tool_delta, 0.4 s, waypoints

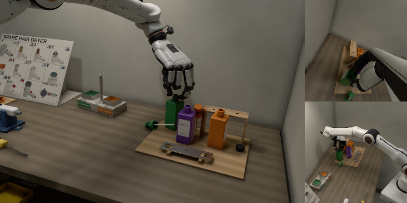R 97 340 930, 0 100 1, 73 1 -69, 33, tips 22 38 176, 34 93 178, 9 92 178, -14 57 94, -30 55 85. Base. Camera 1306, 1 37 93, 100 -4 0

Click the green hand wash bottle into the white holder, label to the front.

R500500504500500500487t500507500i500493500m500492500l500500499
